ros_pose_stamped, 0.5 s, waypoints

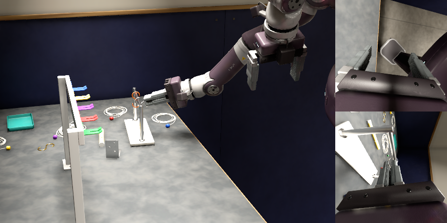R 722 -167 1030, 92 25 -30, 26 18 95, 8. L 265 118 1234, 12 -42 -90, -82 -56 15, 94. Base. Camera 87 1139 1532, 37 -86 -35, -92 -40 -1
right_pose: {position: {x: 0.7224, y: -0.1669, z: 1.0299}, orientation: {x: 0.455, y: 0.664, z: 0.452, w: 0.384}}
right_gripper: {position: 0.0076}
left_pose: {position: {x: 0.2647, y: 0.1182, z: 1.2344}, orientation: {x: 0.869, y: -0.441, z: 0.153, w: 0.162}}
left_gripper: {position: 0.0940}
base: {forward: 0.0000, left: 0.0000, turn_left: 0.000}

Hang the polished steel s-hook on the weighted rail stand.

right_pose: {position: {x: 0.7113, y: -0.1699, z: 1.0299}, orientation: {x: 0.455, y: 0.664, z: 0.452, w: 0.384}}
right_gripper: {position: 0.0304}
left_pose: {position: {x: 0.2644, y: 0.1183, z: 1.2345}, orientation: {x: 0.869, y: -0.441, z: 0.153, w: 0.162}}
base: {forward: -0.0002, left: 0.0002, turn_left: 0.000}
